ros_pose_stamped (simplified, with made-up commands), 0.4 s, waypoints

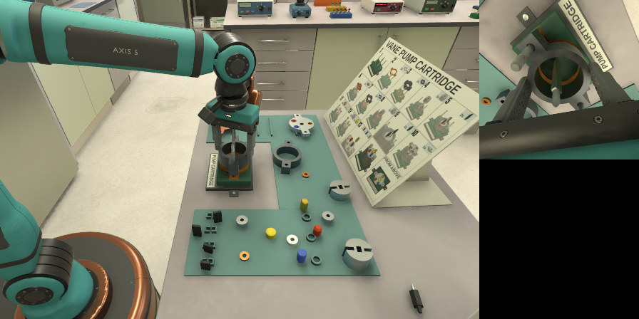R 587 162 74, 0 0 -100, -91 41 0, 77. Camera 609 -406 496, -1 78 -63, 100 0 -1
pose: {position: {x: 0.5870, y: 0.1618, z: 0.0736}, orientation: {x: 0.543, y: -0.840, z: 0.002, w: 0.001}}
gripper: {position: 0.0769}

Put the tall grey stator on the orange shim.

pose: {position: {x: 0.5864, y: 0.1618, z: 0.0639}, orientation: {x: 0.543, y: -0.840, z: 0.002, w: 0.001}}
gripper: {position: 0.0671}
